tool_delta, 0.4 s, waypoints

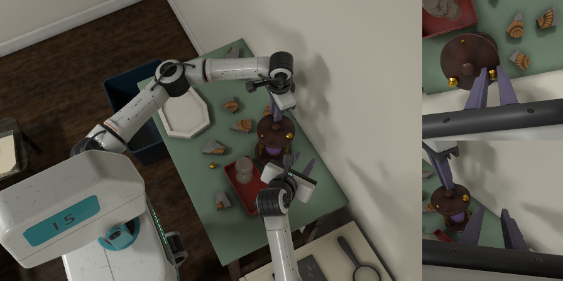R 171 1100 472, 41 63 66, 85 0 -52, 34. L 112 1185 670, 0 100 0, -36 0 93, 18. Base. Camera 1370, -7 89 44, 100 8 0

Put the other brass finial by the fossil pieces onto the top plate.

R500500500 L500500500500500500515 B500500500
